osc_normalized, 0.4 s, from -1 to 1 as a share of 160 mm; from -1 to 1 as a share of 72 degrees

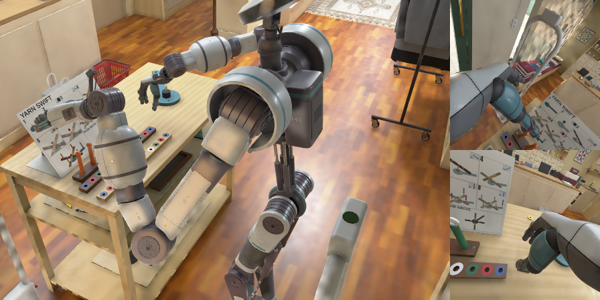R 694 -205 120, 7 20 -98, 96 -27 2, 56, tips 22 20 153, 30 96 155, 6 97 154. L 620 341 383, 70 -44 -57, -47 -87 10, 119, tips 21 14 152, 30 -130 154, 6 -130 154. Base. Camera -439 1159 1182, 38 -70 -61, -88 -48 1

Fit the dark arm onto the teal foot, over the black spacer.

[-0.152, 0.478, -0.168, -0.059, 0.009, 0.172, 0.06, 0.000, 0.000, 0.000, 0.000, 0.000, 0.000, 0.000, 0.000, 0.000, 0.000, 0.000, 0.000, 0.000, 0.000, 0.000, -1.00, 0.000, 0.000, 0.000, 0.000, 0.000, 0.000, 0.000, 0.000, 0.000, 0.000, 0.000, 0.000]
